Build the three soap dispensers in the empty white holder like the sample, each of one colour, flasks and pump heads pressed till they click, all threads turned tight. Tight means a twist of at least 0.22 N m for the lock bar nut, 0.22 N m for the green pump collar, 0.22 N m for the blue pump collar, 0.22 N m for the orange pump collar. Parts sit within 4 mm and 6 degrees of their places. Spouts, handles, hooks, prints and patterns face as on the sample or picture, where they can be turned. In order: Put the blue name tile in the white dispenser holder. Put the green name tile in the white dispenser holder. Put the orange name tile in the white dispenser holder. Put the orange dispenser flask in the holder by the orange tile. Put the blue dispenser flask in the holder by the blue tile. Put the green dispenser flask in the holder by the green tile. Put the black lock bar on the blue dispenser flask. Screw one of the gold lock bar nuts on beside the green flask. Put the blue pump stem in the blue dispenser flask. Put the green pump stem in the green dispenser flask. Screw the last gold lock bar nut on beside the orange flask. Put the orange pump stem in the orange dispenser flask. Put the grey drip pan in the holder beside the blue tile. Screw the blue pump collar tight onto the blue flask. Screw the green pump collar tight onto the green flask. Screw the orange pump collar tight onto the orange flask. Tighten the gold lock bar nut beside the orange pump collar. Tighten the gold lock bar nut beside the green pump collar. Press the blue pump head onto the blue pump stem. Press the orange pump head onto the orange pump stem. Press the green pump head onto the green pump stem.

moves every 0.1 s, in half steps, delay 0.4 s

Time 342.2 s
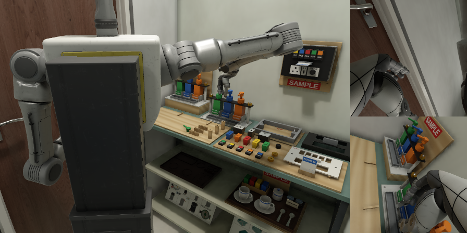C522 R566600575502600496482505598038t514524634i526578635m507577635r489543571e599517475 L367541471468410470594465506104t509510633i525388635m506387635r489387631e377629434

R412536461502536501500
R414544462502536501500e473586561
R419554465503536499500e464594565
R427562467501536498500
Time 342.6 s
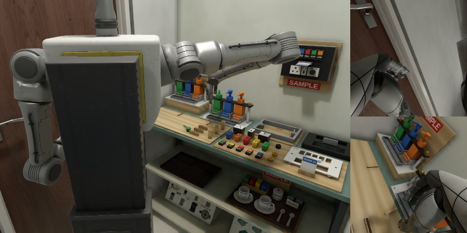C522 R546606566501600497510503599038t514524634i526578635m507577635r489543571e599526478 L367541471468410470594465506104t509510633i525388635m506387635r489387631e377629435

R440572472500536500500
R454578479500534500500
R475566488501526498500
R488548493501518498500
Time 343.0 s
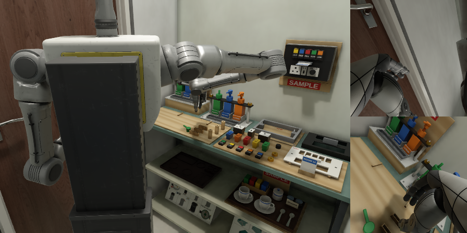C522 R528616558500600500537500593038t514524634i526578635m507578635r489543571e593545490 L367541471468410470593465506104t509510633i525388635m506387635r489387631e377629435

R496524495
hold
hold
hold
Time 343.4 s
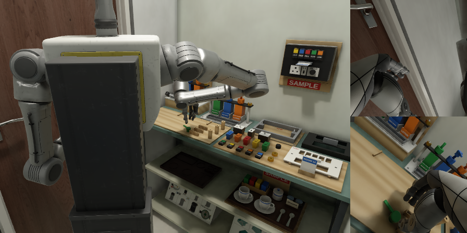C522 R518631554500600501558500581038t514524634i526578635m507578635r489543571e583565497 L367541471468410470593465506104t509510633i525388635m506387635r489387631e377629435

hold
hold
R501498498
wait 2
R498498499
